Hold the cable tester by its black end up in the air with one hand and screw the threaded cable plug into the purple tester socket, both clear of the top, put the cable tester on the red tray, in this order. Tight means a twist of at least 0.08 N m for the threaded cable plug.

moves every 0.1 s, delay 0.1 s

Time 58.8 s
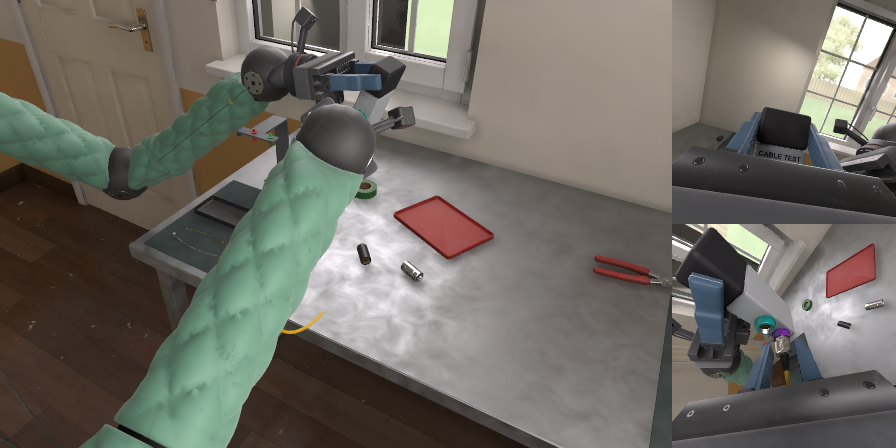C537 R504596426512552585569557455031e441602273 L521574434586483452450493413060e381656504

R500499499474496456500
R500499499475496457500
R500498499477497460500
R499497500479497463500
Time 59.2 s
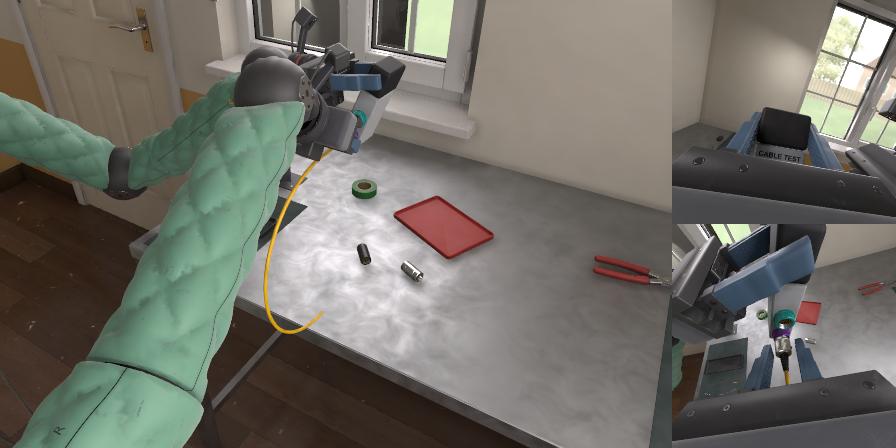C537 R505597426547562563586484452031e445589273 L521574434586483452450493413060e381656504

R499498500482497469500
R499498499485498474469
R499498499491499485500
hold
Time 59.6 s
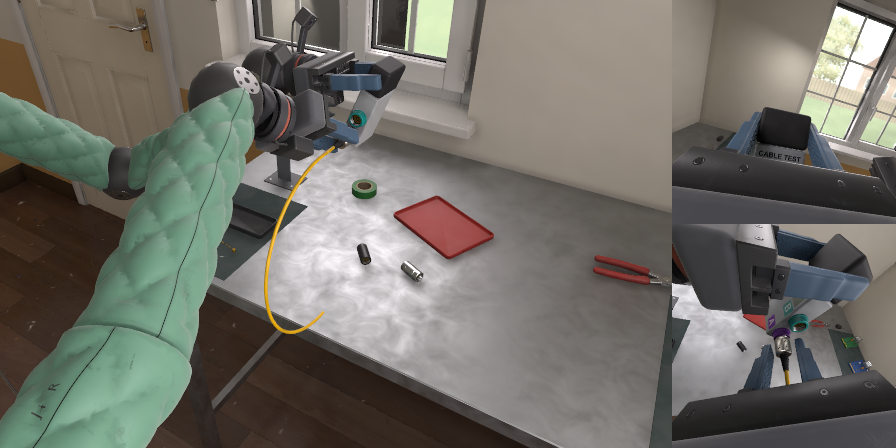C537 R505596426570550551570438466031e446586275 L521574434586483452450493413060e381656504

hold
hold
hold
R499498500501500501500
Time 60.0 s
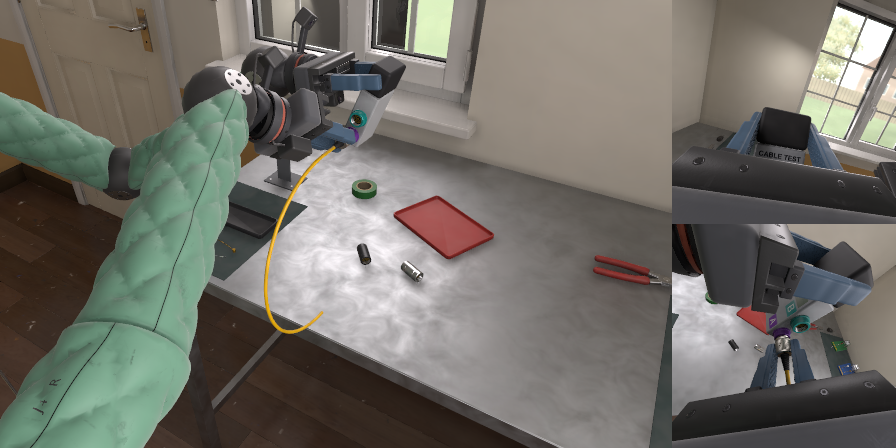C537 R505596426570550551569437466020e446586275 L521574434586483452450493413060e381656504

R499499500505501508500
R498499500510502517500
R498499500516503527500e498508500
R498499500521504535500
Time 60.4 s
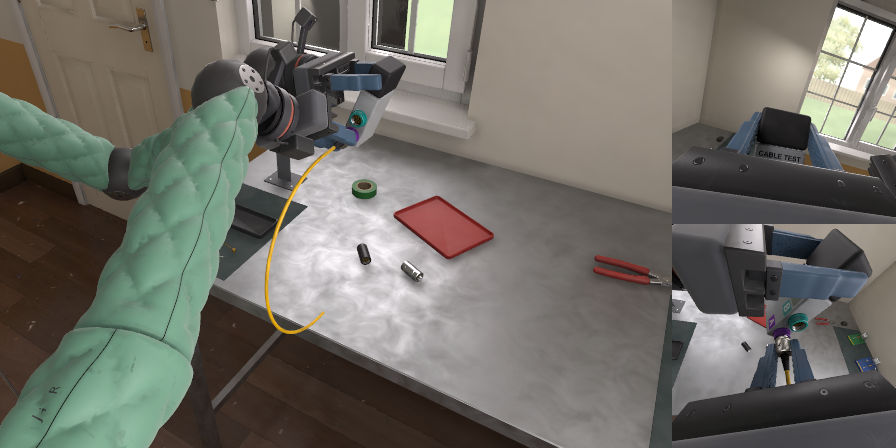C537 R505596426558558557582461457020e446588274 L521573434586482452451493413060e381656504

R498499500523504539500
R498499500523504539500
R498499500522505538500
R498499501522505538500
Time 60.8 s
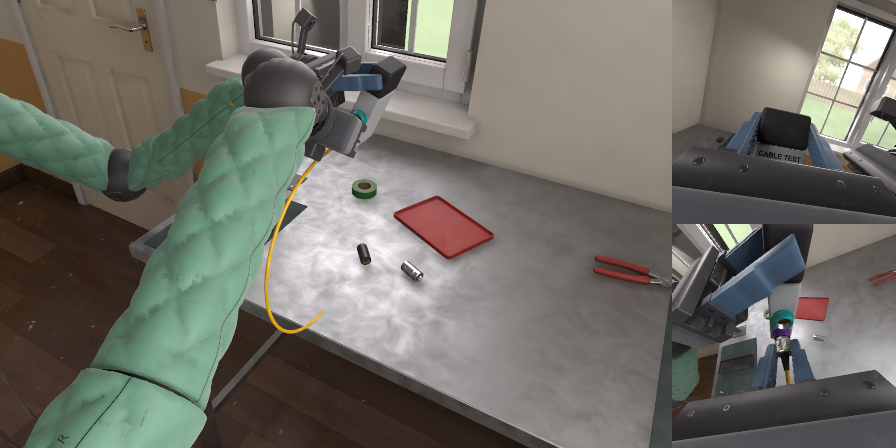C537 R504596426525560576582529451020e443597273 L522573433586482453451493413060e381656503

R498498501522505539500
R499498500522505539500
R499498500522505540500
R499498500522505539500
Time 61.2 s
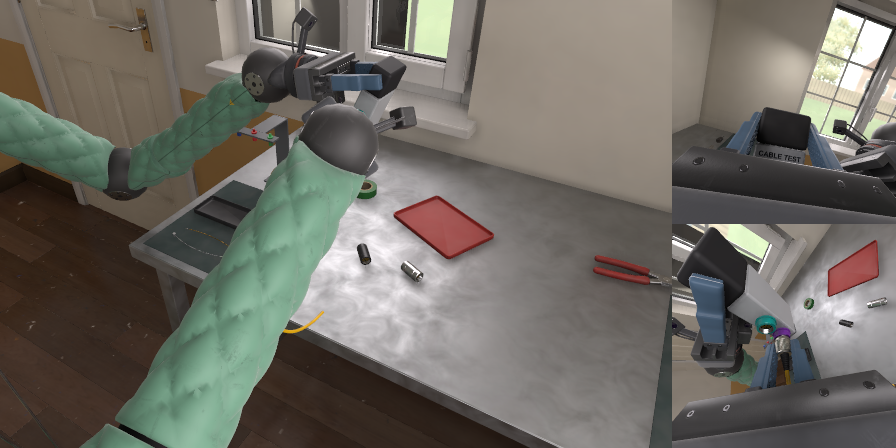C537 R504596427499537593544584467020e437614276 L521573433586482452450493413060e381656504

R499498500522505539500
R500498500522504539500
R500498500521504539500
R500498500521505540500
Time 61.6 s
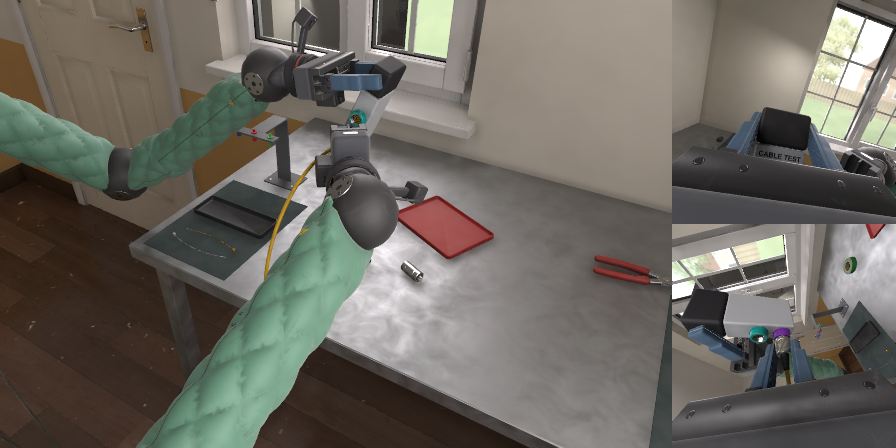C537 R504595427493500600486599499020e428634281 L521573433586482452451493413060e381656503

R500498500522505540500
R500498500522504538500
R500498500517503531500
R500498499512502522500
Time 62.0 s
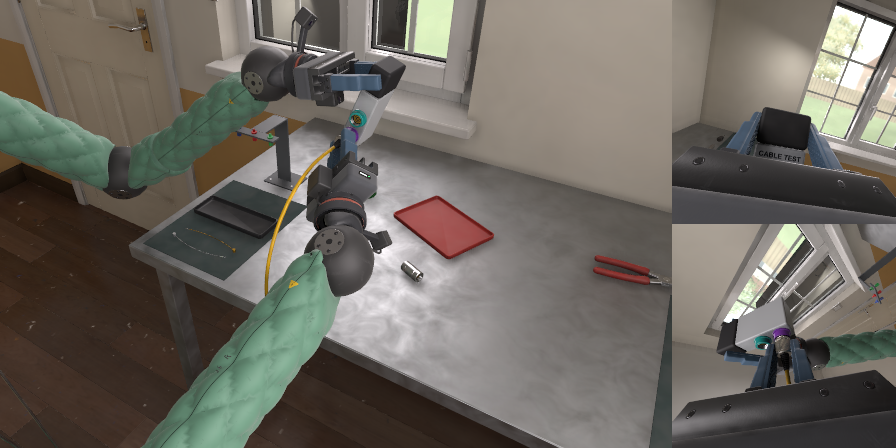C537 R504595427507469595438573529020e417651288 L521573434586483452450493413060e381656504

R500499499507501512500
hold
R499499500500500501500
hold
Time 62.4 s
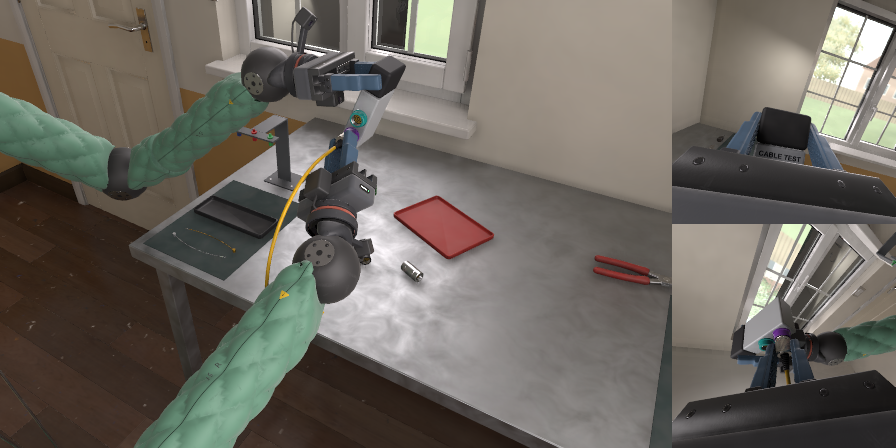C537 R505595427512464593431564534020e414654289 L521574434586482452451493413060e381656504

R498498500
hold
hold
hold
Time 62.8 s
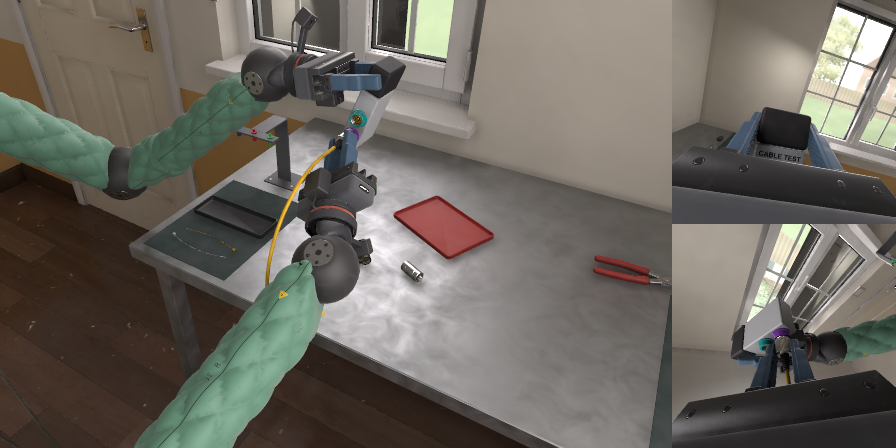C537 R504595427512464593431564534020e415654289 L521574434586483452450493413060e381656504

hold
hold
hold
hold
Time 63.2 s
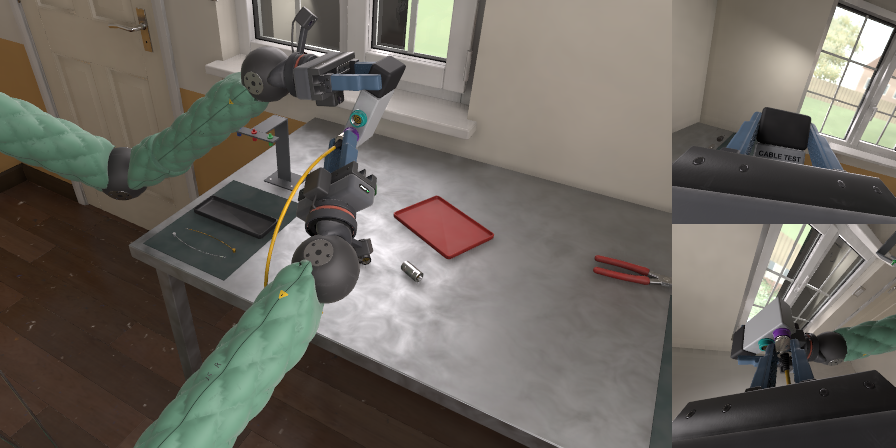C537 R504595427512464593431564534020e415654289 L521574434586483452451493413060e381656504

hold
hold
hold
hold
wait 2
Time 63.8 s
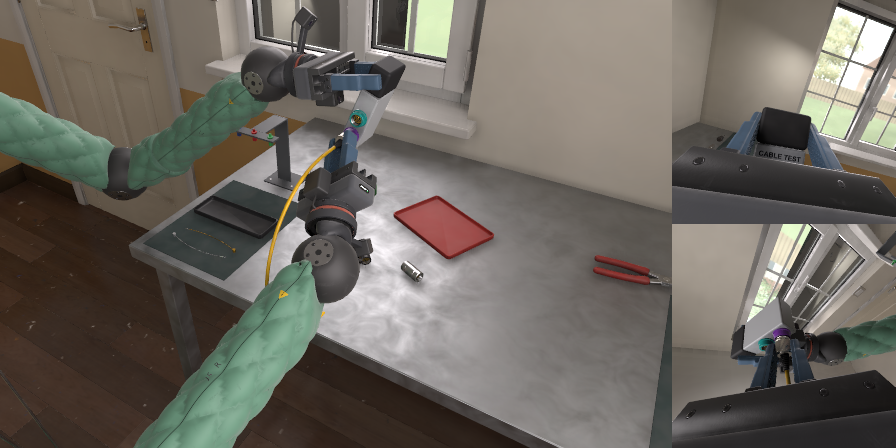C537 R504595427512464593431564534020e415654289 L521574434586483452450493413060e381656504

hold
hold
hold
hold
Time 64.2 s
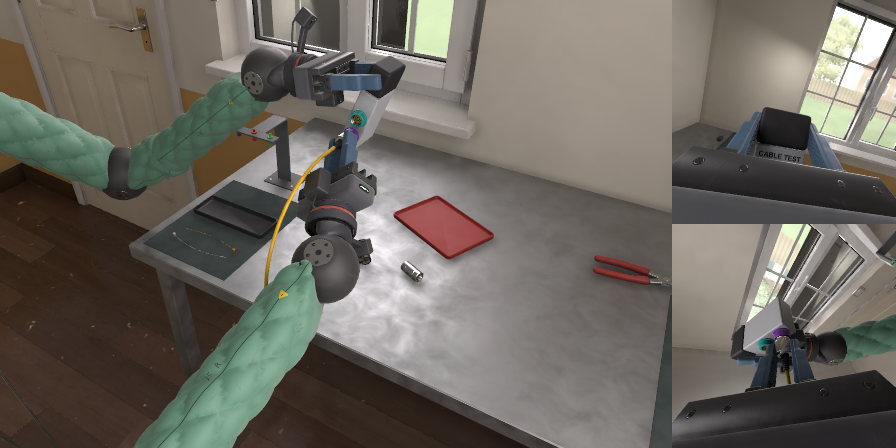C537 R504595427512464593431564534020e415654289 L521574434586483452450493413060e381656504

hold
hold
hold
hold
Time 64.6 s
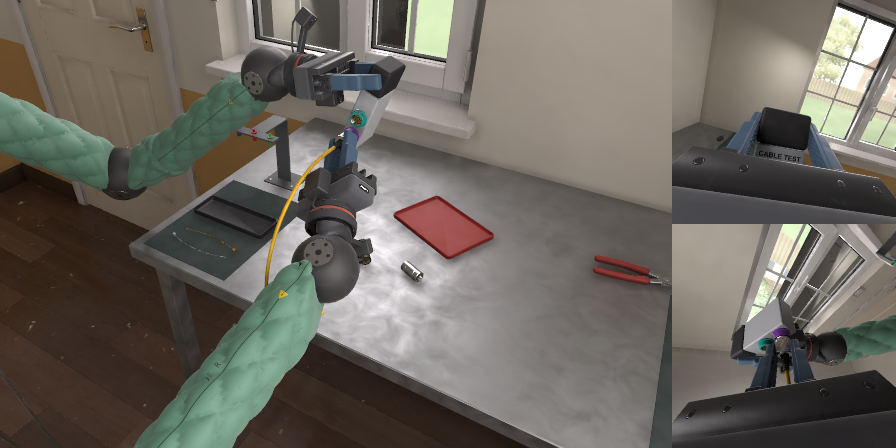C537 R504595427512464593431564534020e415654289 L521574434586483452451493413060e381656504

hold
hold
hold
hold
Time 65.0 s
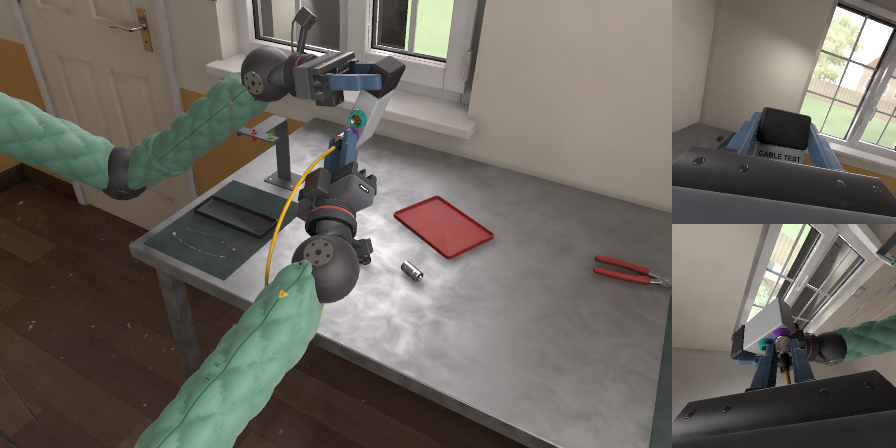C537 R504595427512464593431564534020e415654289 L521574434586483452450493413060e381656504

hold
hold
hold
hold
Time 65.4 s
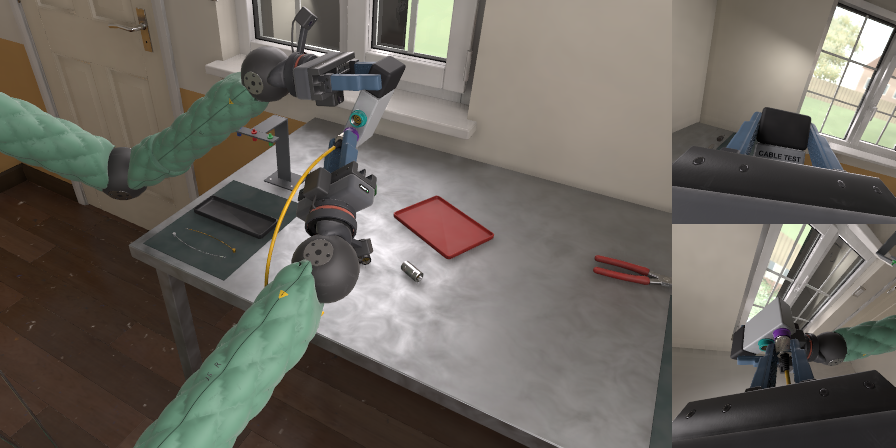C537 R504595427512464593431564534020e415654289 L521574434586483452451493413060e381656504

hold
hold
hold
hold
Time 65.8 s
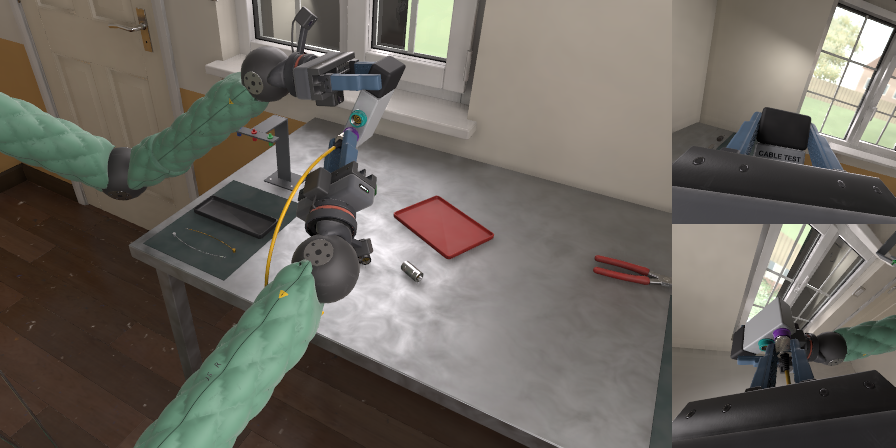C537 R504595427512464593431564534020e415654289 L521574434586483452451493413060e381656504

hold
hold
hold
hold
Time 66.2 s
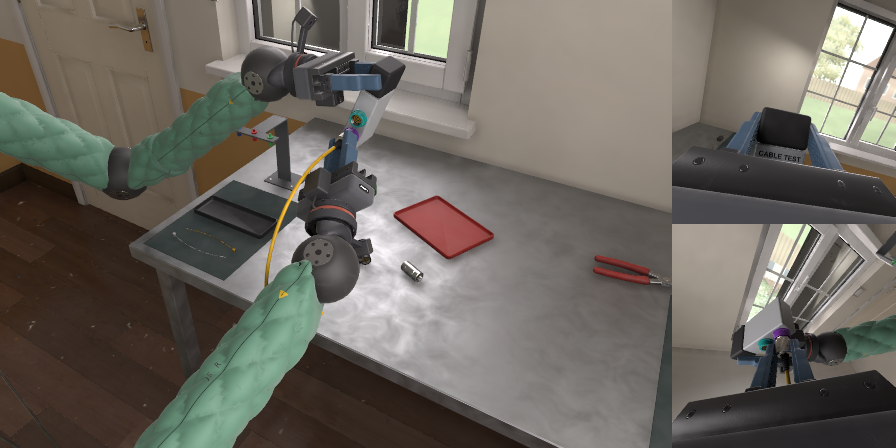C537 R504595427512464593431564534020e415654289 L521574434586483452451493413060e381656504

hold
hold
hold
hold
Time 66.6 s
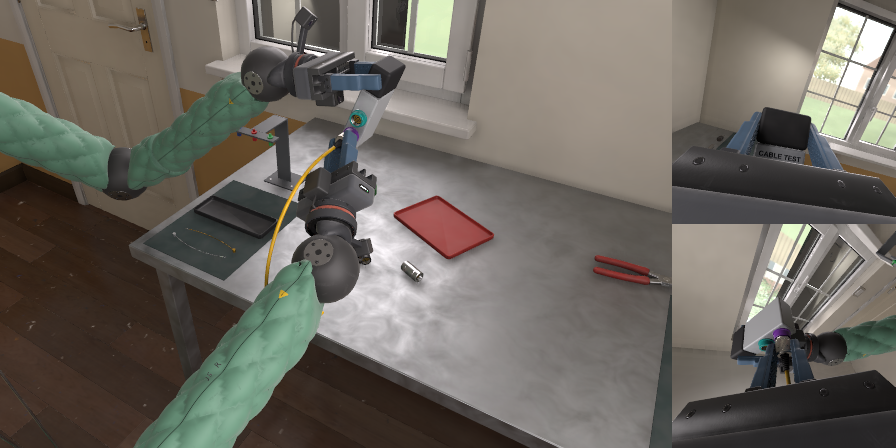C537 R504595427512464593431564534020e415654289 L521574434586483452451493413060e381656504

hold
hold
hold
hold
hold
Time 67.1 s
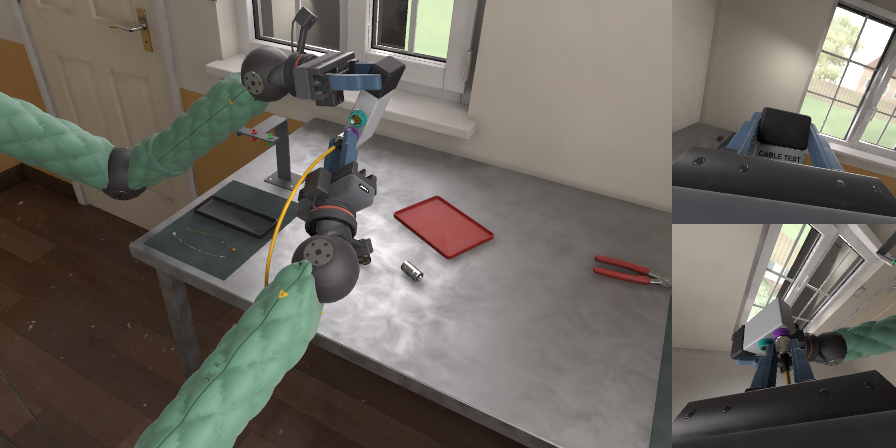C537 R504595427512464593431564534020e415654289 L521574434586483452450493413060e381656504

hold
hold
hold
hold
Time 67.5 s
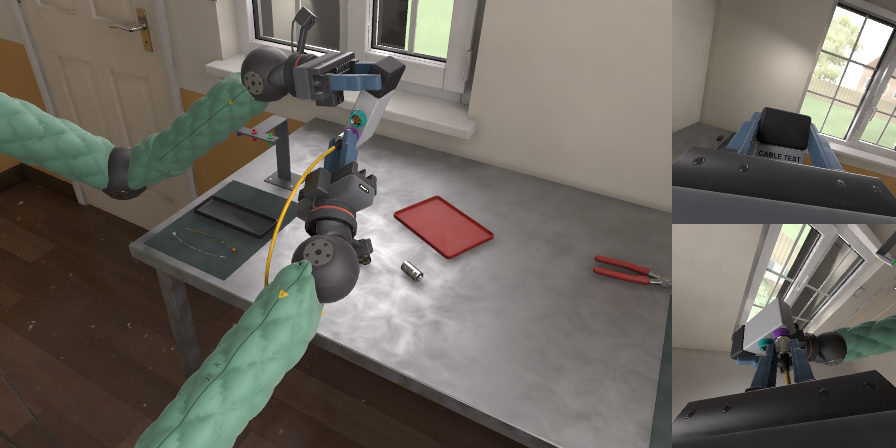C537 R504595427512464593431564534020e415654289 L521574434586483452450493413060e381656504

hold
hold
hold
hold
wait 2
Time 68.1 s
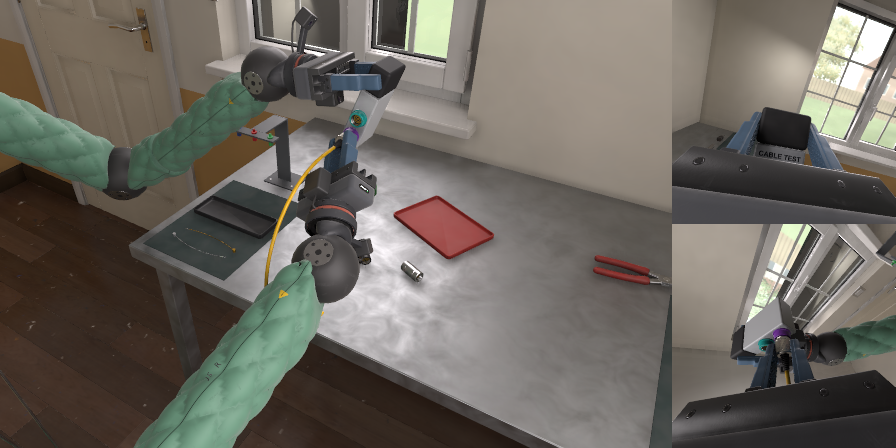C537 R504595427512464593431564534020e415654289 L521574434586483452450493413060e381656504

hold
hold
hold
hold
hold
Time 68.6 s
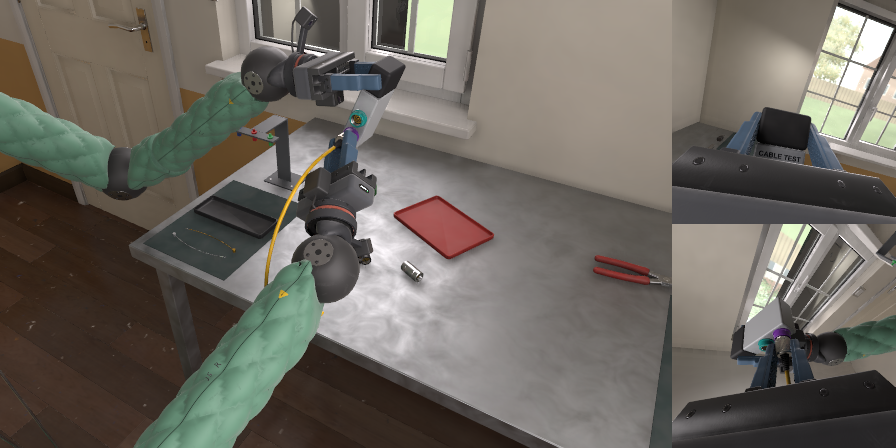C537 R504595427512464593431564534020e415654289 L521574434586483452451493413060e381656504

hold
hold
hold
hold
hold
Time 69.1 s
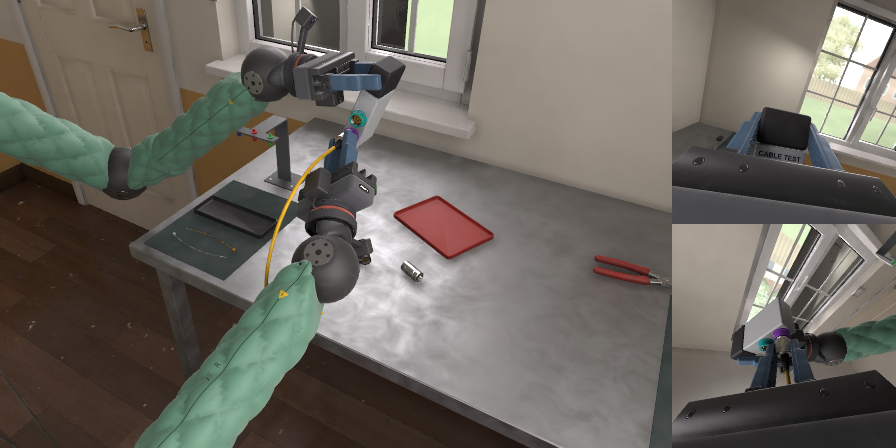C537 R504595427512464593431564534020e415654289 L521574434586483452450493413060e381656504

hold
hold
hold
hold
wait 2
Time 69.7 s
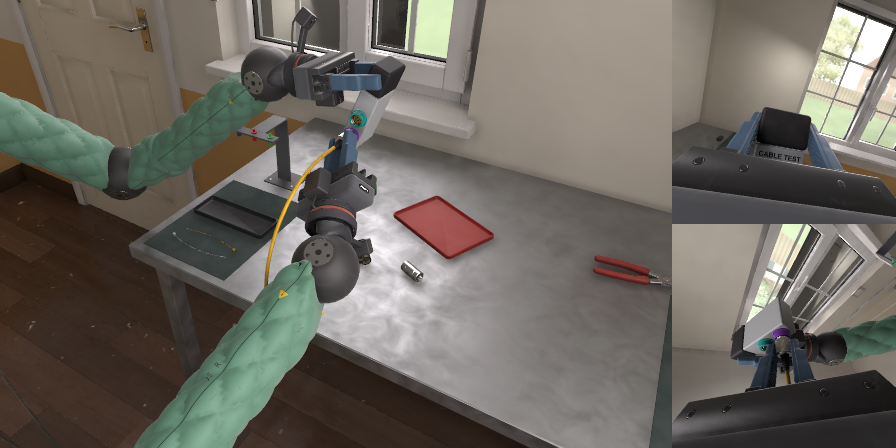C537 R504595427512464593431564534020e415654289 L521574434586483452451493413060e381656504

hold
hold
hold
hold
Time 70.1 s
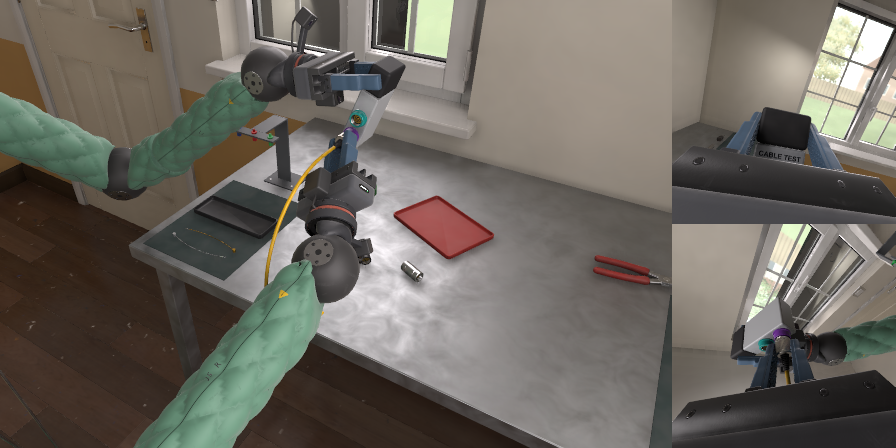C537 R504595427512464593431564534020e415654289 L521574434586483452451493413060e381656504

hold
R499498499500500500511
hold
hold
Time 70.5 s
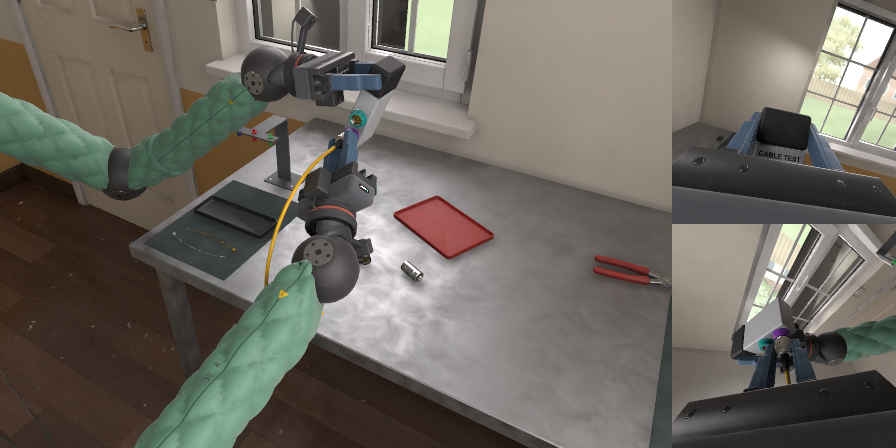C537 R504595427512464593431564534031e415654289 L521574434586483452450493413060e381656504

hold
R498499500498500496500
R498499500492499485500
R498498500485498474500
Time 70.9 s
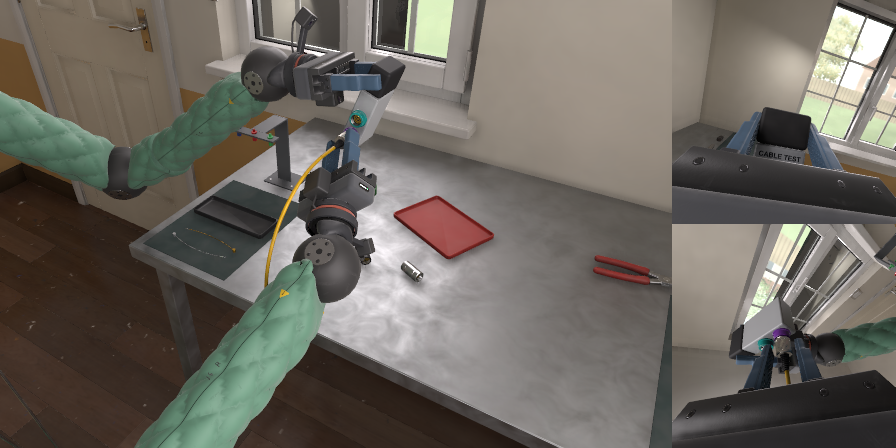C537 R504595427508468594438572530031e417652288 L521574434586483452450493413060e381656504

R498498500480497465500
R499500499476496459500
R499500499474495456500e533450490
R498499499473495455500
